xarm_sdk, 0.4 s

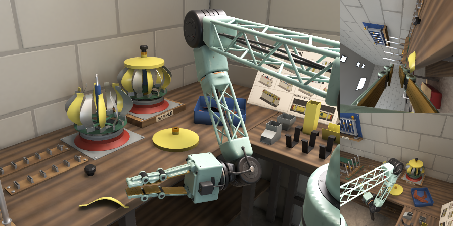R 542 147 847, 44 89 8, 6 6 -100, 22. Base. Camera -42 624 1371, 64 -67 -38, -73 -69 -1
arm.set_servo_cartesian([541.6, 146.6, 846.6, -85.2, -1.6, -26.6])
arm.set_gripper_position(105)
base.move(0.0, 0.0, 0.0)

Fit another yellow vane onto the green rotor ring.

arm.set_servo_cartesian([533.8, 142.8, 838.5, -86.9, 14.8, -34.2])
arm.set_gripper_position(90)
base.move(0.1, 0.0, 0.0)
